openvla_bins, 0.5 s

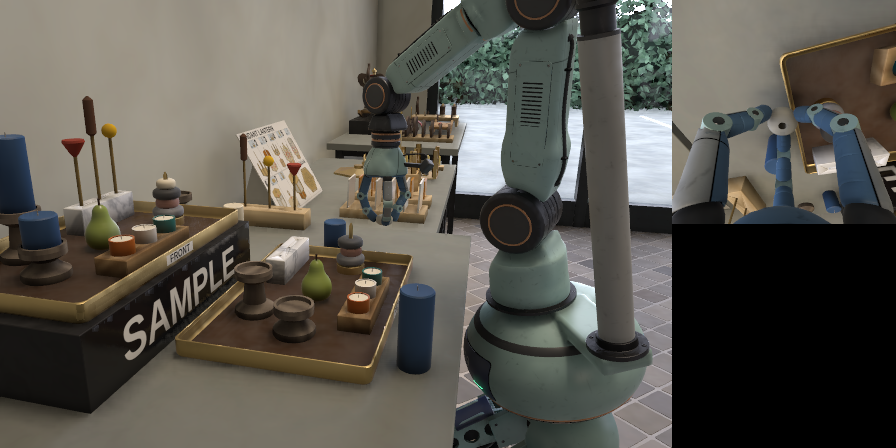R 103 -15 1160, 1 96 27, -85 15 -51, 30, tips 0 -24 146, 18 11 145, -21 11 146. Base. Camera 428, 1 -96 -29

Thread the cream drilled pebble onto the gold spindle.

78 112 79 130 128 128 27 128 128 128 128 128 128 128 128 128 128 128 128
